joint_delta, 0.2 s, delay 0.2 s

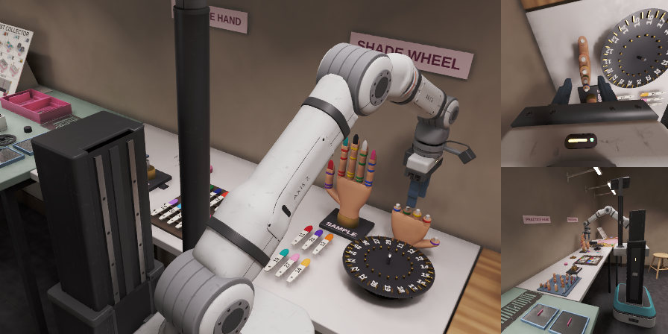R joints -77 44 74 0 62 -97, 207 634 959, 0 1 -100, -11 -99 -1, 50. Torso joints 491. Base. Camera 373 -398 1558, -46 74 -49, 84 54 4

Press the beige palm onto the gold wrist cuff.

R498531522500447502500 B500500500
